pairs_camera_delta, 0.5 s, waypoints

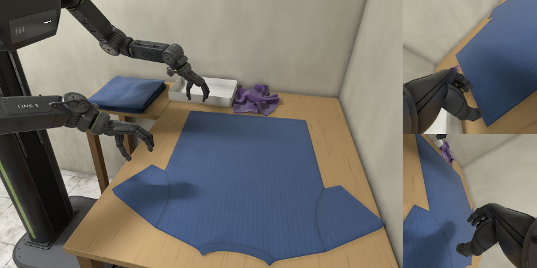R -173 50 806, 38 88 27, 88 -44 19, 49, tips 13 8 104, 18 70 105, 3 70 105, -10 71 102, -23 72 92. L -20 -150 1217, 0 84 54, -98 -10 15, 47, tips 13 -10 105, 18 -69 105, 4 -69 105, -10 -70 102, -22 -69 93. Base. Camera 612, 0 -84 -54

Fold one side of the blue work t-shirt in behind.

R: position x=-52 y=+40 z=+14 rotation rx=+20.0 ry=+16.1 rz=+32.3 thumb thumb_x=+0 thumb_y=+0 thumb_z=+0 index index_x=+0 index_y=+0 index_z=+0 middle middle_x=+0 middle_y=-1 middle_z=+0 ring ring_x=+0 ring_y=+0 ring_z=+0 | L: grip=+1 thumb thumb_x=+0 thumb_y=+0 thumb_z=+0 index index_x=+0 index_y=+1 index_z=+0 middle middle_x=+0 middle_y=+0 middle_z=+0 ring ring_x=+0 ring_y=+0 ring_z=+0 little little_x=-2 little_y=-3 little_z=-2 | base forward=+0 left=+0 turn_left=+0.0
